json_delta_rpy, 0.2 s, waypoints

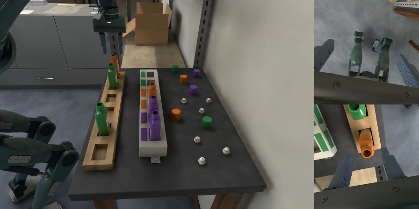R 424 -293 136, 0 0 -100, -74 68 1, 50. L 398 124 319, 0 0 -100, 0 -100 0, 110. Base. Camera 16 -906 420, 59 54 -60, 69 -72 3

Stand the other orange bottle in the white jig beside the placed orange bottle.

{"right": {"position": {"x": -0.1, "y": 0.0, "z": -29.0}, "rotation": {"roll": 0.0, "pitch": 0.1, "yaw": 0.0}}, "left": {"position": {"x": 0.1, "y": 0.0, "z": -0.1}}, "base": {"forward": -0.1, "left": 0.1, "turn_left": 0.0}}
